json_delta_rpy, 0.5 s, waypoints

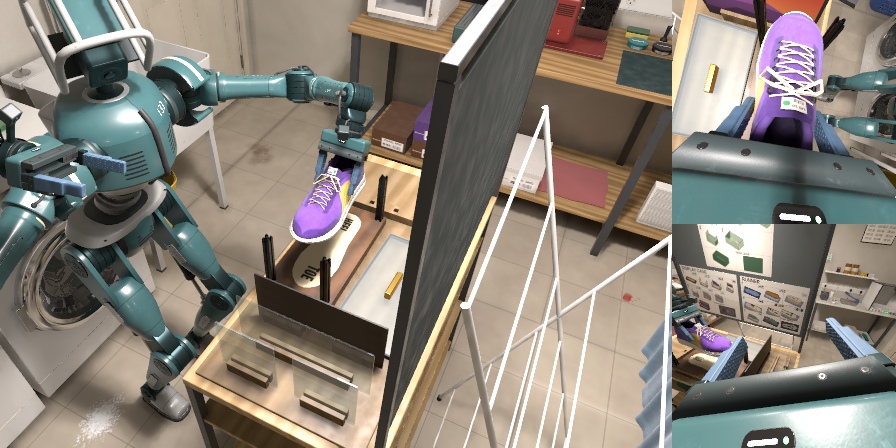R 331 -297 493, 96 27 -8, 28 -90 34, 110. L 540 146 240, -1 -50 -86, -100 0 1, 78. Base. Camera 961 -726 1028, -31 66 -69, 89 45 2

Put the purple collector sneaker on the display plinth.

{"right": {"position": {"x": -0.3, "y": 0.3, "z": 0.1}}, "left": {"position": {"x": -0.7, "y": -1.0, "z": -91.6}, "rotation": {"roll": -0.1, "pitch": 0.0, "yaw": 0.0}, "grip": 0.62}, "base": {"forward": -0.1, "left": -0.1, "turn_left": 0.0}}
